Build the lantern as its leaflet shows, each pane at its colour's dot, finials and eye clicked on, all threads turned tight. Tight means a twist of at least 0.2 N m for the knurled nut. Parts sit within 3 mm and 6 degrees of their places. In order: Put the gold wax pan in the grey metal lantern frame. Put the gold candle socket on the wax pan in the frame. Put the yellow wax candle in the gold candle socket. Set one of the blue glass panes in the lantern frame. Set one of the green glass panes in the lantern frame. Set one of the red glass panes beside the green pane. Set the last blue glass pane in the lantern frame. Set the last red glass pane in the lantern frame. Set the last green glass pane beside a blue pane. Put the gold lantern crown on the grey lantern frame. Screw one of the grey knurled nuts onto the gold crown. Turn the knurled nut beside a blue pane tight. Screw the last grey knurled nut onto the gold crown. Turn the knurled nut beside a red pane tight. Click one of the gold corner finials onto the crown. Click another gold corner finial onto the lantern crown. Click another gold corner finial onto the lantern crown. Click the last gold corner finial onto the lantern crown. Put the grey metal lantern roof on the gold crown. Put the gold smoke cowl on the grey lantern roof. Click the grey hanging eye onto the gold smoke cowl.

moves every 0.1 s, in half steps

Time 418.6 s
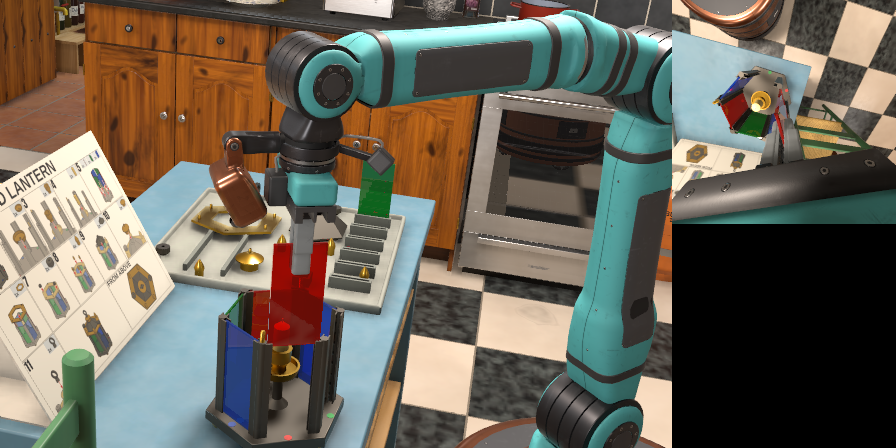C524 R498620484500600500526500403004

hold
hold
R501516502
R501538502
R501566502
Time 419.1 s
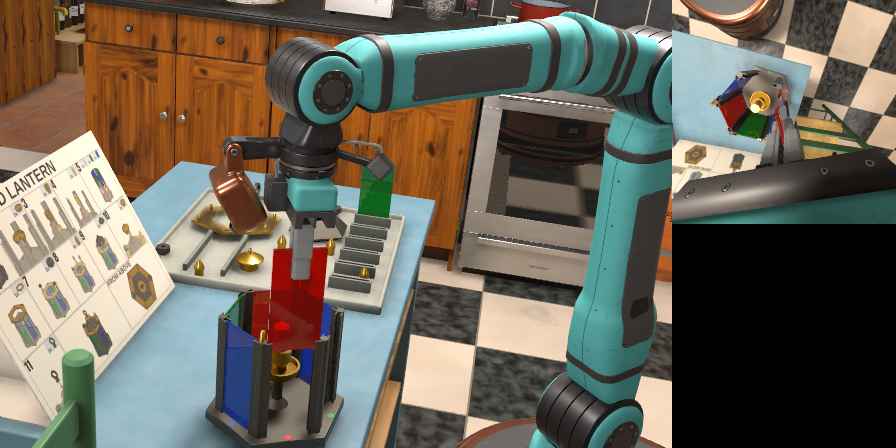C524 R498622484500600500526500403004

R501588502
R503606503
R504616501
R502604501
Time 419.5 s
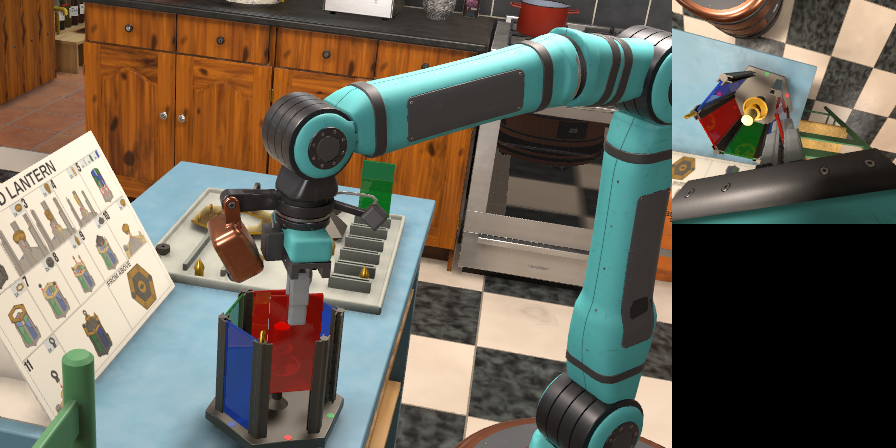C524 R498639485500600500526500403004

R502582501
R501556502
R503536503
R501520502
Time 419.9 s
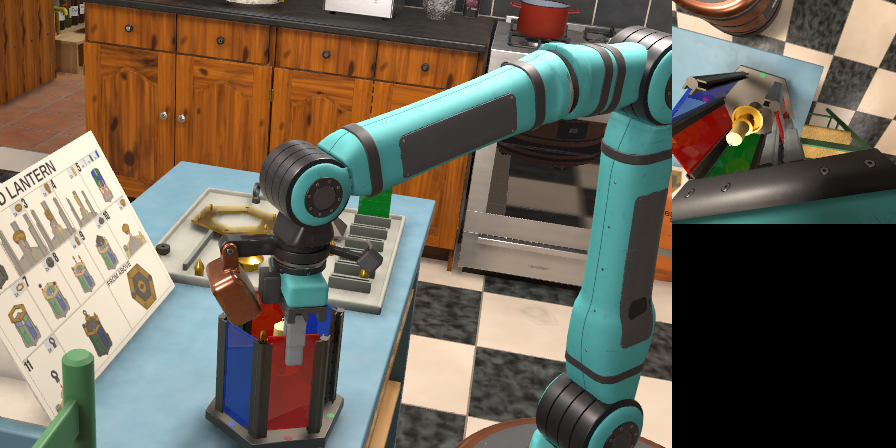C524 R498651484500600500526500403004

R501510502
hold
hold
hold
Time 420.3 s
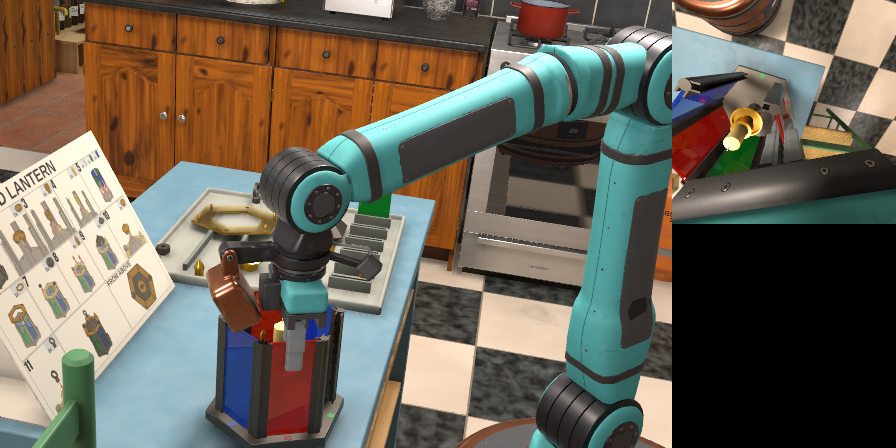C524 R498653485500600500526500403004

R502498501500500500511
hold
hold
hold
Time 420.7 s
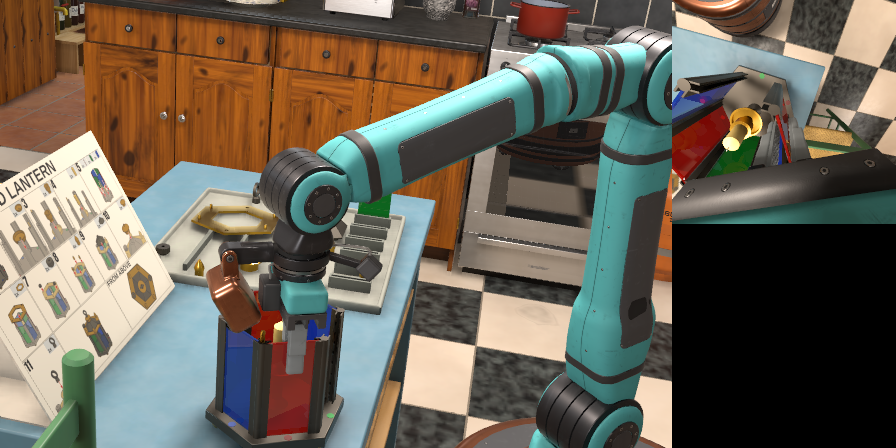C524 R498653484500600500526500403015

hold
hold
R501478502
R501456502
R501426502
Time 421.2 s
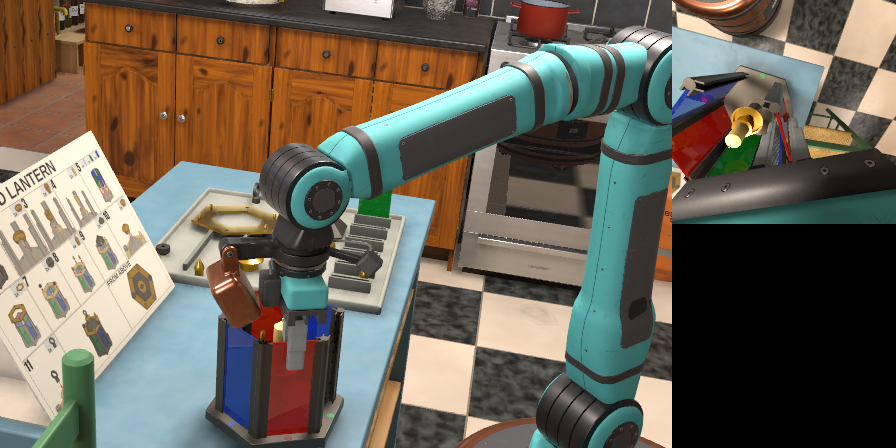C524 R498650485500600500526500403015

R503406505
R506394524
R511394551500504500512
R517418590500506500500
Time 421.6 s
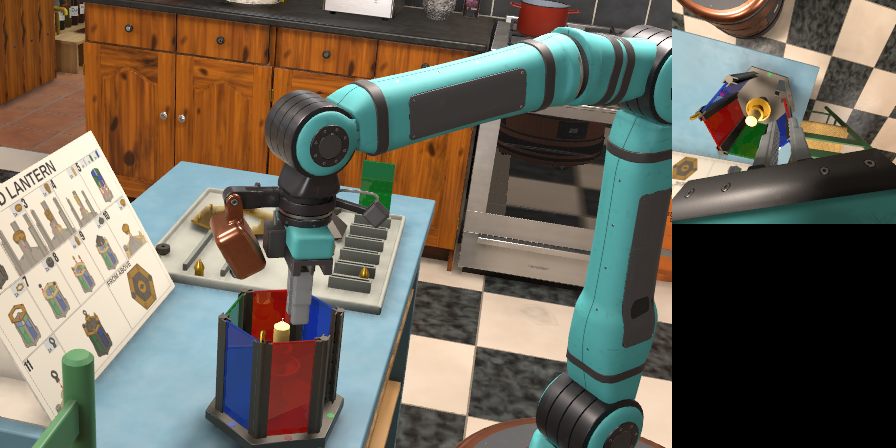C524 R498634488500600500525500403025

R523450618500508500500
R525480636502508500500
R527494642502510500500
R527502644502510500500
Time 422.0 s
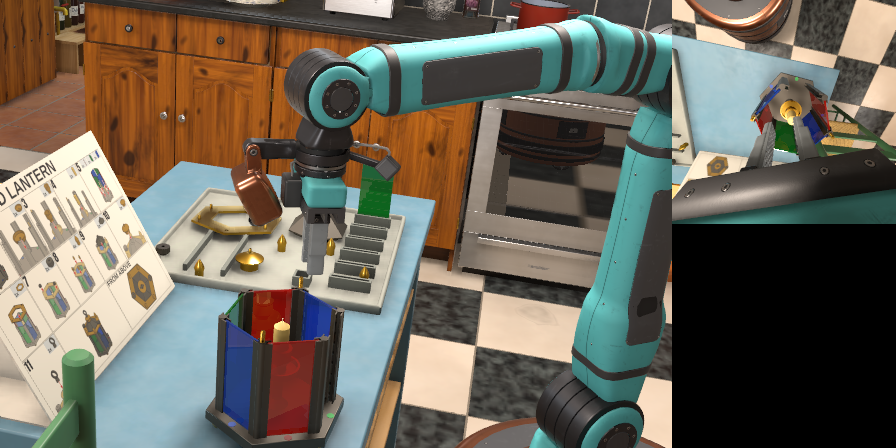C524 R502628508500600500521500402027

R529504643500510500500
R529506644502510500500
R528506645502510500500
R527504644502510500500
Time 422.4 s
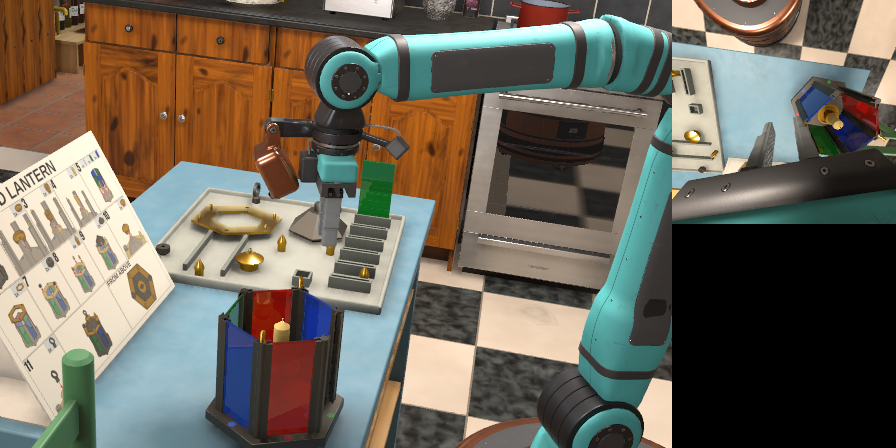C524 R506629532500600499515499401027

R527504644502510500500
R527504645502508500500
R529506645502508500500
R528506646502510500500
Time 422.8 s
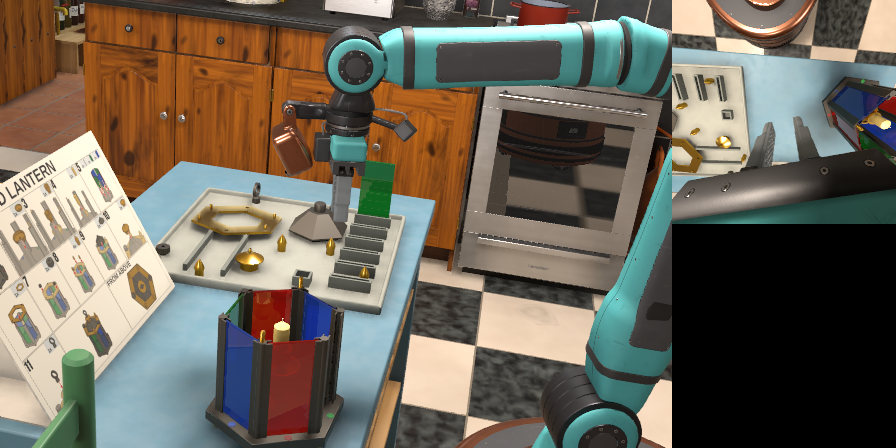C524 R511630556500600499510499400027

R528506643502510500500
R528506645502510500500
R529504644502510500500
R528504646504510500500
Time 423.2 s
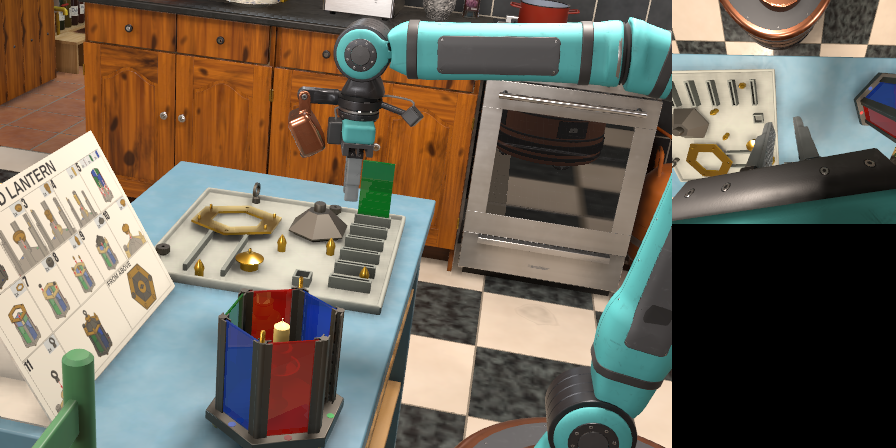C524 R515631580500600499504499400027

R529504645504510498500
R527506645504508498500
R527506644502508500500
R527506646502510500500
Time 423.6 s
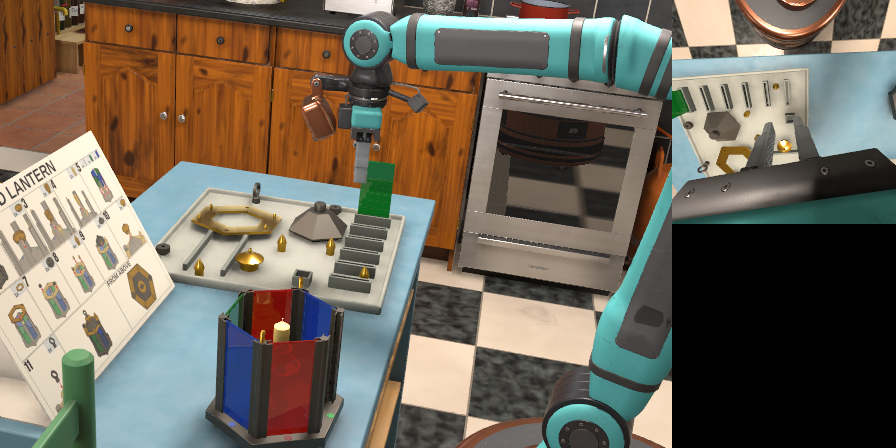C524 R519632604500600499498499400027

R528504646502510500500
R529506645502510500500
R529504645502510500500
R527506645502510500500
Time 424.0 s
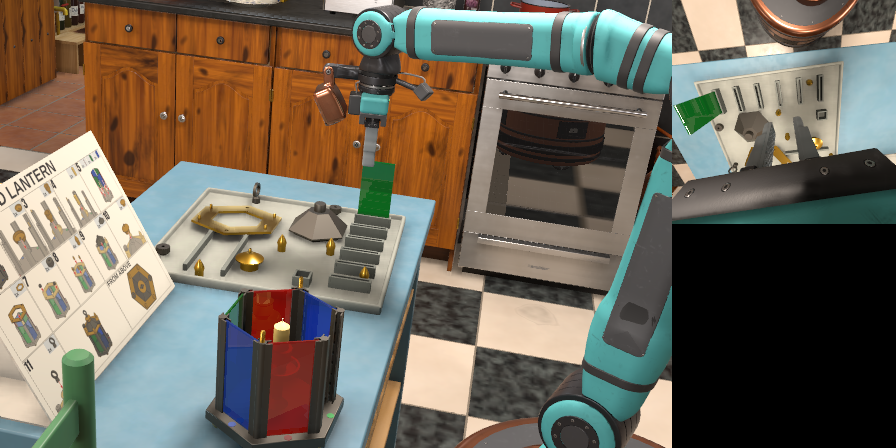C524 R524633628499600499492499400027

R527506646502510500500
R527506646504508500500
R529508644504508498500
R527518642502508498500
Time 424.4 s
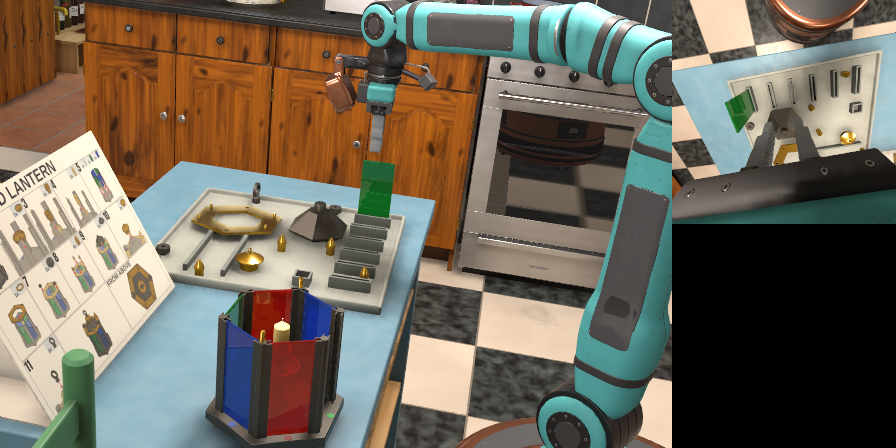C524 R528634653499600499487499401027

R525532634502510500500
R521544604502508500500
R515550570
R508546537
